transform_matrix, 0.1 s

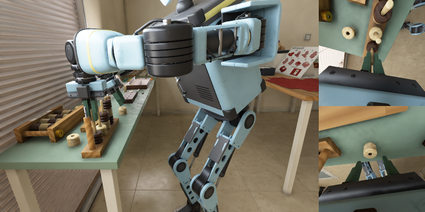R 352 -225 850, -37 19 -91, -41 -91 -2, 60. L 529 52 896, 1 1 -100, -89 45 0, 9. Base. Camera 580 646 1109, -43 -85 -32, -88 47 -5
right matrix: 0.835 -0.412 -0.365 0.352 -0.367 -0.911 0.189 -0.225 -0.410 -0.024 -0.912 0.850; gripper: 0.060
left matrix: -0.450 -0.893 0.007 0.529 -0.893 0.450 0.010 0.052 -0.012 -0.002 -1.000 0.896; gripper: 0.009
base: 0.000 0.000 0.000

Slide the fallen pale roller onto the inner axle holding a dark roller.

right matrix: 0.915 -0.285 -0.286 0.353 -0.262 -0.958 0.118 -0.224 -0.308 -0.033 -0.951 0.850
left matrix: -0.451 -0.893 0.006 0.529 -0.893 0.451 0.009 0.052 -0.011 -0.001 -1.000 0.896; gripper: 0.000
